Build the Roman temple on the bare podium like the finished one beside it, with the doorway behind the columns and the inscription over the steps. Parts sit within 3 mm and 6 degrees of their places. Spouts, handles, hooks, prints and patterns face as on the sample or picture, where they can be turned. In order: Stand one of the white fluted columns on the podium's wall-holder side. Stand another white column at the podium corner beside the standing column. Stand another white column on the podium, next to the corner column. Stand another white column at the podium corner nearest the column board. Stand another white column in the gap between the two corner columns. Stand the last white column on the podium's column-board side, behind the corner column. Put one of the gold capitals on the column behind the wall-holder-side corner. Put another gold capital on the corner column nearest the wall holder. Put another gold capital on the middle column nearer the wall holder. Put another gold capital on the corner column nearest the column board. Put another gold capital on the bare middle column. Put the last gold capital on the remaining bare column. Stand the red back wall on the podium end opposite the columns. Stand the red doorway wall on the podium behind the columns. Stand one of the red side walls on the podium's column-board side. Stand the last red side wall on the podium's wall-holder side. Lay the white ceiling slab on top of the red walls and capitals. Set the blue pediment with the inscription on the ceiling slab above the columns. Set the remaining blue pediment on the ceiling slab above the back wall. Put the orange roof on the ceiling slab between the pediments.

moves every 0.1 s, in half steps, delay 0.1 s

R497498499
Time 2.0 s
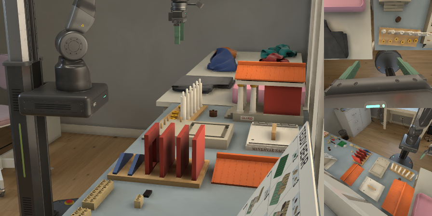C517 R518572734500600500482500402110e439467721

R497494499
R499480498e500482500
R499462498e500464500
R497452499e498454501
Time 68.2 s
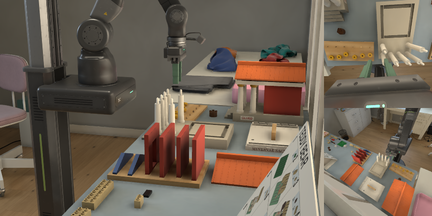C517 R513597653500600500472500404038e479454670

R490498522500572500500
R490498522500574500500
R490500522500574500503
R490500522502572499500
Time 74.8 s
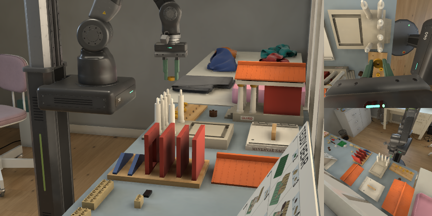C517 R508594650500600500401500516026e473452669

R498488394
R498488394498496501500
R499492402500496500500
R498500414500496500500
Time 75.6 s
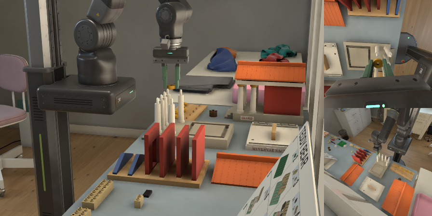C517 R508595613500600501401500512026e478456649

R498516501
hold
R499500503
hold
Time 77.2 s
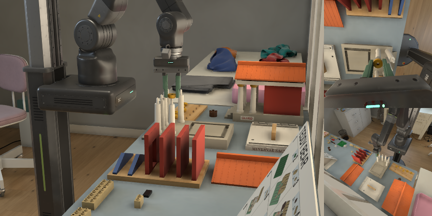C517 R508601612500600499401500511026e483459646

R498512501
R498512501
R498510501
R498510501
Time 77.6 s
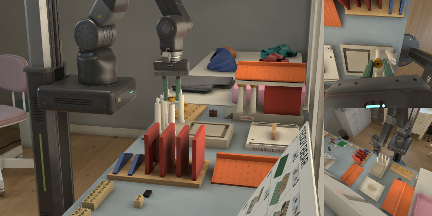C517 R508604612500600499401500511026e485461644

R499510503
R499512503
R498510501
hold
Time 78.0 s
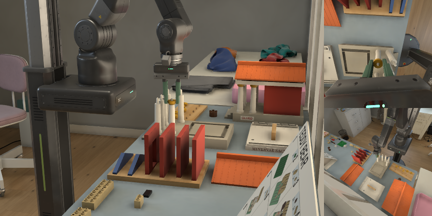C517 R508606613500600499401500511026e488462643

hold
R498500501
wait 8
R498500501500500500513
hold
hold
hold
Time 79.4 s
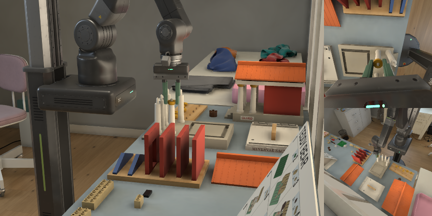C517 R508606612500600500401500511027e488463643

hold
hold
R501486502
R501472502
R499454503
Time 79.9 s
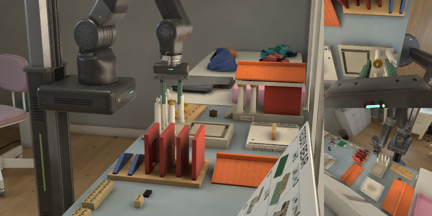C517 R508606612500600500401500511039e487462643

R499444503
R499450509
R503466518500496500504
R508486540501490502500
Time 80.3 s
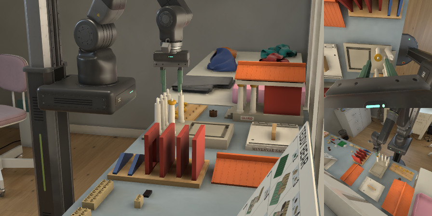C517 R508595613501600499401501511039e478457649

R513500562500484500505
R514508583500480500500
R512510599500476500500
R511512606500474500500
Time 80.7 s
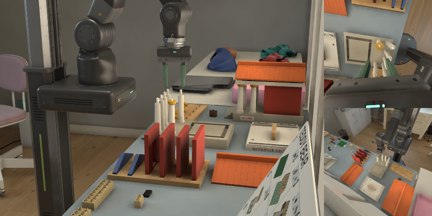C517 R511595625500600499400500500044e477455656

R509512607502472499500
R506510600502474499500
R500510591502478499500
R498520577502482499500
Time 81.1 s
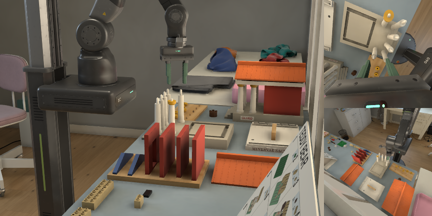C517 R513597647500600499402500481044e479455667

R496532563503486501500
R494550561503486501500
R493564566500484500500
R492576567500482500500
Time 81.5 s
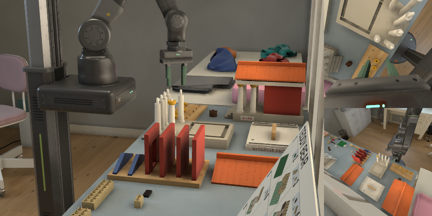C517 R512604662500600500405500469044e486458676

R491582560502484499500
R492582543502490499500
R494574527
R497556512
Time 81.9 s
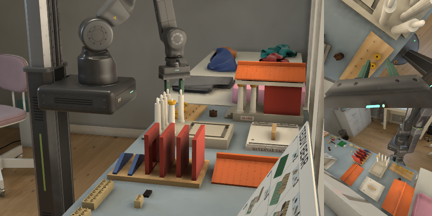C517 R511621675500600499409499459044e505471690

R499536503
R499516498
hold
hold
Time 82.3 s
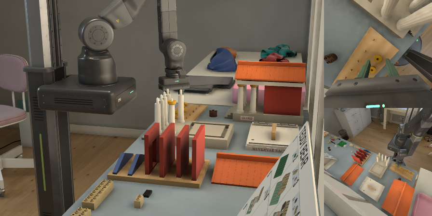C517 R511630676500600500409500459044e514480694

hold
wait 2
R497498497
hold
hold
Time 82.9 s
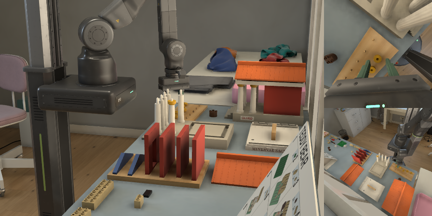C517 R511630676500600500409500459044e514480694

hold
R500508500500498500500
R501518502
R501526502
R498530501
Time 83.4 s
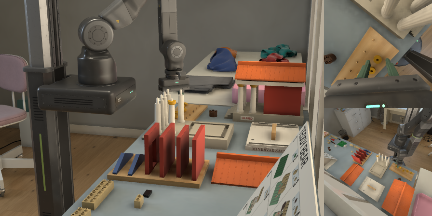C517 R511632676500600500409500458044e516482695

R498526501
R500518500
R500510500
hold
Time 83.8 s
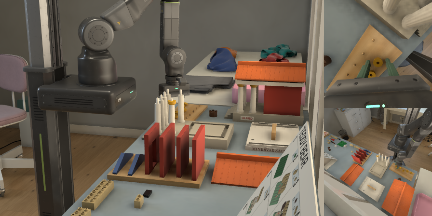C517 R511637677500600500409500458044e520488697

hold
R497498499500500500460
R497498499500500500460
R497498499500500500460
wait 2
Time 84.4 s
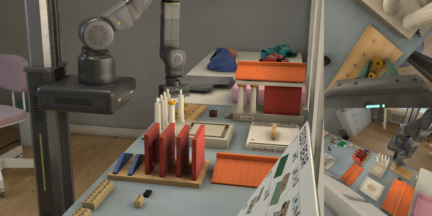C517 R511638677500600500409499458044e521489697

R499500498502500499474
hold
R497500499500500500500
hold
